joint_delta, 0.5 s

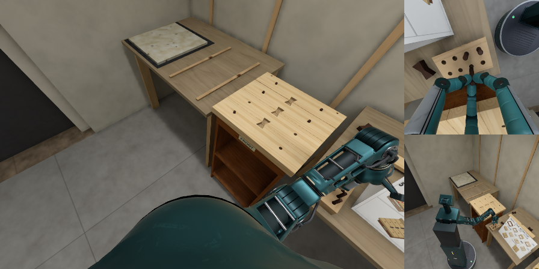R joints 63 43 83 -25 -93 -148, 286 -506 114, 0 0 -100, 24 97 0, 5, tips 0 -9 152, 10 6 152, -11 6 151. Torso joints 633. Base. Camera 102 -4 698, 58 -3 -82, -6 -100 0

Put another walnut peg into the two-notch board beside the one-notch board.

R418543586493382441516t500523485i470483476m528483477 B500500500
